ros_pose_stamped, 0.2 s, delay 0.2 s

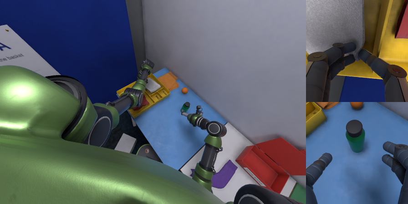R 476 -88 167, 67 21 -71, 30 -95 0, 83, tips 0 -51 145, 12 50 147, -12 50 147. L 660 401 50, 18 12 -98, -82 56 -8, 3, tips 0 11 145, 12 -10 146, -12 -9 147. Base. Camera 94 28 834, 45 21 -87, 42 -91 0
right_pose: {position: {x: 0.4759, y: -0.0883, z: 0.1673}, orientation: {x: -0.913, y: -0.142, z: -0.379, w: 0.058}}
right_gripper: {position: 0.0832}
right_thumb: {thumb_x: 0.0000, thumb_y: -0.0506, thumb_z: 0.1455}
right_index: {index_x: 0.0115, index_y: 0.0497, index_z: 0.1468}
right_middle: {middle_x: -0.0115, middle_y: 0.0497, middle_z: 0.1467}
left_pose: {position: {x: 0.6605, y: 0.4007, z: 0.0495}, orientation: {x: -0.467, y: 0.877, z: 0.011, w: 0.109}}
left_gripper: {position: 0.0029}
left_thumb: {thumb_x: 0.0000, thumb_y: 0.0105, thumb_z: 0.1453}
left_index: {index_x: 0.0115, index_y: -0.0100, index_z: 0.1464}
left_middle: {middle_x: -0.0115, middle_y: -0.0089, middle_z: 0.1466}
base: {forward: 0.0000, left: 0.0000, turn_left: 0.000}

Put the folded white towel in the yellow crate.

right_pose: {position: {x: 0.4760, y: -0.0884, z: 0.1672}, orientation: {x: -0.913, y: -0.142, z: -0.379, w: 0.058}}
right_gripper: {position: 0.0839}
right_thumb: {thumb_x: 0.0000, thumb_y: -0.0504, thumb_z: 0.1454}
right_index: {index_x: 0.0115, index_y: 0.0495, index_z: 0.1465}
right_middle: {middle_x: -0.0115, middle_y: 0.0496, middle_z: 0.1464}
left_pose: {position: {x: 0.6608, y: 0.4005, z: 0.0521}, orientation: {x: -0.468, y: 0.877, z: 0.011, w: 0.110}}
left_gripper: {position: 0.0292}
left_thumb: {thumb_x: 0.0000, thumb_y: 0.0246, thumb_z: 0.1457}
left_index: {index_x: 0.0115, index_y: -0.0230, index_z: 0.1466}
left_middle: {middle_x: -0.0115, middle_y: -0.0223, middle_z: 0.1466}
base: {forward: 0.0002, left: 0.0000, turn_left: 0.000}
